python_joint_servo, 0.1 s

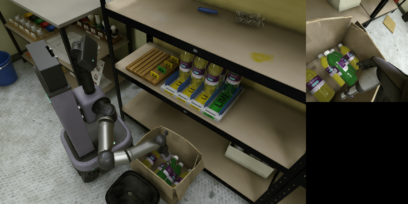R joints 92 124 81 120 75 77 -107, 253 -458 326, -5 43 -90, 27 -86 -43, 79, tips 13 -7 104, 18 85 106, 4 86 106, -11 85 102. Torso joints 195. Base. Camera -167 -947 1521, 39 55 -74, 82 -58 0
arm.servo_j([1.606, 2.165, 1.412, 2.099, 1.313, 1.344, -1.862])
arm.gripper.move(0.079)
arm.move_thumb(0.013, -0.007, 0.104)
arm.move_index(0.018, 0.085, 0.106)
arm.move_middle(0.004, 0.086, 0.106)
arm.move_ring(-0.011, 0.085, 0.102)
torso.move(0.195)
base.move(0.000, 0.000, 0.000)

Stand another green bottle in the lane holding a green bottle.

arm.servo_j([1.576, 2.077, 1.200, 2.039, 1.134, 1.152, -1.748])
arm.move_thumb(0.012, -0.007, 0.105)
